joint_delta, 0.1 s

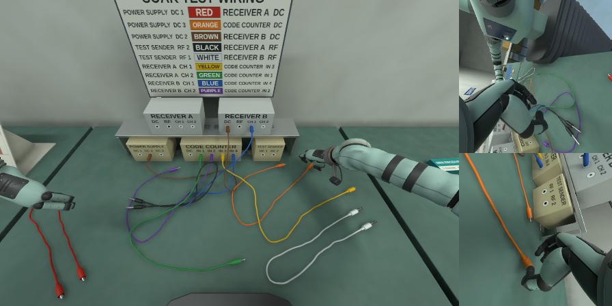R joints 53 67 -60 90 73 -39 0, 585 -315 17, 24 -24 -94, 70 72 0, 14, tips 15 21 90, 14 58 92, 6 37 62. L joints 49 122 -58 122 -43 68 38, 334 353 200, 32 -12 -94, 34 94 0, 8, tips 15 -25 90, 14 -55 92, 5 -36 62. Torso joints 229. Base. Head 0 39. Camera 152 0 553, 68 0 -73, 0 -100 0

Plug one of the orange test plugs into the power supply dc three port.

R491488496485494517481501t500500500i500500500m500500500 L500500500500500500500501t500500500i500500500m500499500 B500500500
